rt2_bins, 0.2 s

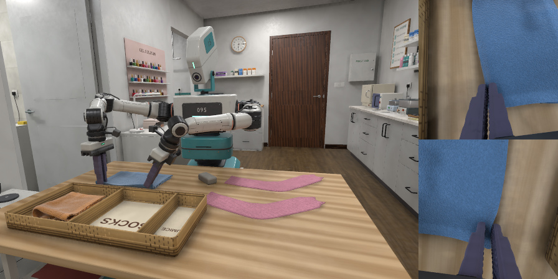R 507 -339 803, -1 -1 -100, 100 -9 -1, 11. L 525 -130 806, -6 -52 -85, -100 9 1, 4. Base. Camera 1335 280 1137, -96 -20 -19, -20 98 -3

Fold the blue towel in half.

0 128 128 129 128 128 128 175 129 128 129 128 127 129 172 128 128 128
